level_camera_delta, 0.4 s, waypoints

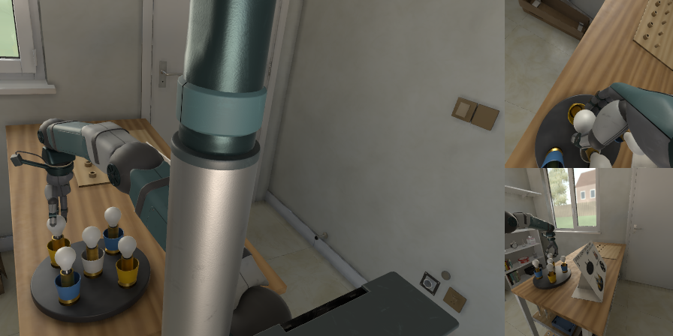R -426 634 818, 17 79 -58, -22 61 77, 52, tips 16 13 124, 21 80 126, 4 80 125. Base. Camera 796, 6 44 89, 99 -14 0

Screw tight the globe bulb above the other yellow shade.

R499500498500395500500t500500500i500500500m500500500
